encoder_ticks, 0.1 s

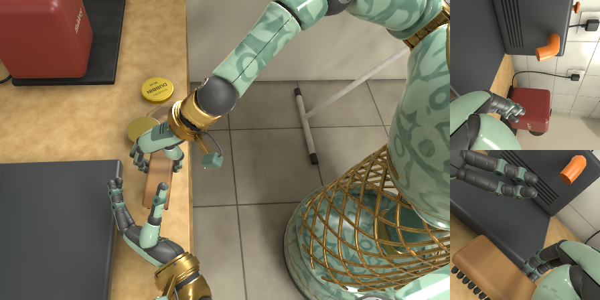R joints 118 -7 30 66 -69 -34 75, 537 -30 76, -1 6 -100, 99 -11 -2, 40, tips 13 14 104, 18 65 105, 4 66 105. L joints 84 23 50 46 66 -59 2, 557 58 175, 3 -81 59, -78 35 52, 81, tips 13 10 103, 18 -89 104, 3 -90 105. Torso joints 347. Camera 473 274 614, -9 -53 -85, -100 7 6
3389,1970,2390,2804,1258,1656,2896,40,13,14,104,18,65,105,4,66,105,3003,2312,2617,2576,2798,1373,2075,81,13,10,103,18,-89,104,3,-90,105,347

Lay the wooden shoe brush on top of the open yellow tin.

3382,2051,2379,2791,1272,1668,2813,25,14,34,99,17,52,102,4,57,103,3003,2313,2617,2578,2799,1373,2074,81,13,10,104,18,-89,104,3,-90,105,347
